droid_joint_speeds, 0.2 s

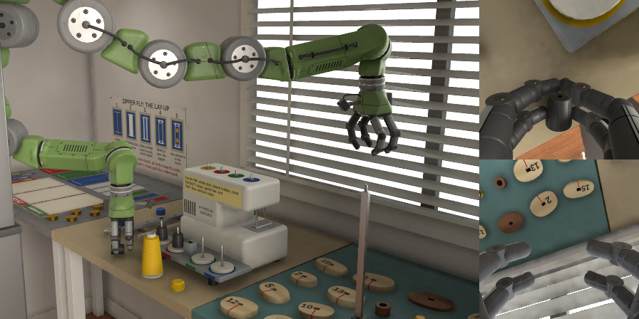R joints 32 63 19 21 142 120 38, 642 -529 333, 10 0 -99, 34 94 4, 54, tips 18 -35 135, 18 35 134, -18 34 134, -18 -35 135. L joints -43 -38 48 77 147 105 -117, 276 17 25, 0 0 -100, -59 -81 0, 0, tips 18 6 143, 18 -6 143, -18 -20 146, -18 20 147. Torso joints 835. Base. Camera -504 -1278 606, 67 71 -22, 73 -69 1

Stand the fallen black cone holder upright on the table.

[0.00, 0.00, 0.00, 0.00, 0.00, 0.00, 0.00, 0.57, 0.000, 0.000, 0.000, 0.000, 0.000, 0.000, 0.000, 0.000, 0.000, 0.000, 0.000, 0.000, 0.00, -0.13, 0.10, 0.15, -0.04, 0.10, -0.05, 1.00, 0.000, 0.028, 0.020, 0.000, -0.044, 0.028, 0.000, -0.039, 0.023, 0.000, 0.044, 0.023, 0.000, 0.000, 0.000, 0.00]
